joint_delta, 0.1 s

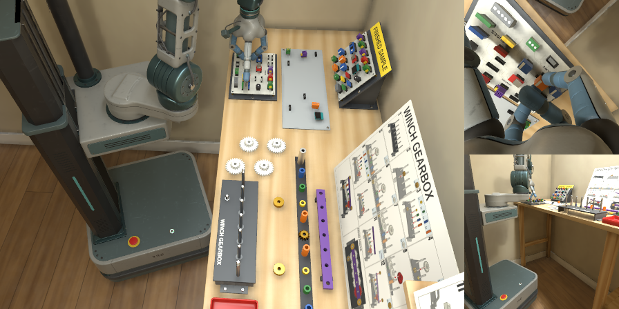R joints 35 -67 6 119 0 56 -36, 464 77 853, 0 0 -100, 36 93 0, 84, tips 0 -126 136, 15 0 156, 0 -23 110, -14 0 156. Torso joints 477. Base. Camera 114 -912 1725, 17 57 -81, 96 -29 -1

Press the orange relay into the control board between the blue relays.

R500500501502500497501500t500500500i486500493m500500500r514500493 B500500500
